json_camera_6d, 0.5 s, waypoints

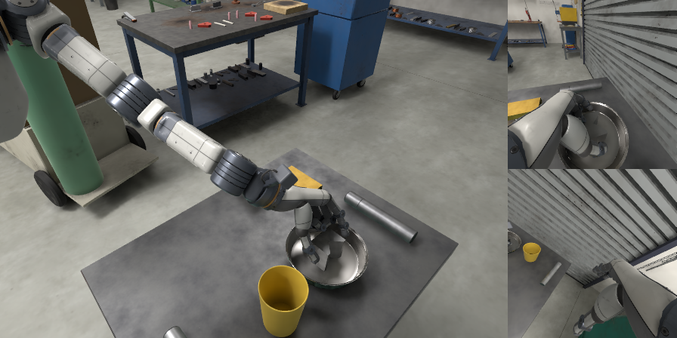R -256 -18 250, 1 77 64, 66 47 -58, 96, tips 15 -12 123, 21 106 124, 4 106 125, -13 107 122, -28 104 102. L 137 133 575, 43 89 14, -76 43 -49, 47, tips 15 -5 125, 15 -89 126, 6 -44 75, -10 -40 66, -22 -40 59. Camera 529, -1 -77 -64
{"right": {"position": [-0.256, -0.018, 0.250], "rotation": [0.752, -0.425, 0.505, 0.660, 0.474, -0.583], "gripper": 0.096, "thumb": [0.015, -0.012, 0.123], "index": [0.021, 0.106, 0.124], "middle": [0.004, 0.106, 0.125], "ring": [-0.013, 0.107, 0.122], "little": [-0.028, 0.104, 0.102]}, "left": {"position": [0.137, 0.133, 0.575], "rotation": [0.499, -0.105, -0.860, -0.755, 0.434, -0.491], "gripper": 0.047, "thumb": [0.015, -0.005, 0.125], "index": [0.015, -0.089, 0.126], "middle": [0.006, -0.044, 0.075], "ring": [-0.010, -0.040, 0.066], "little": [-0.022, -0.040, 0.059]}}

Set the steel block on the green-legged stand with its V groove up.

{"right": {"position": [-0.256, -0.018, 0.251], "rotation": [0.751, -0.425, 0.505, 0.660, 0.475, -0.583], "gripper": 0.096, "thumb": [0.015, -0.012, 0.123], "index": [0.021, 0.106, 0.124], "middle": [0.004, 0.106, 0.125], "ring": [-0.013, 0.107, 0.122], "little": [-0.028, 0.104, 0.102]}, "left": {"position": [0.137, 0.133, 0.574], "rotation": [0.499, -0.105, -0.860, -0.755, 0.434, -0.491], "gripper": 0.029, "thumb": [0.015, -0.019, 0.125], "index": [0.015, -0.077, 0.126], "middle": [0.006, -0.044, 0.075], "ring": [-0.010, -0.041, 0.066], "little": [-0.021, -0.040, 0.059]}}
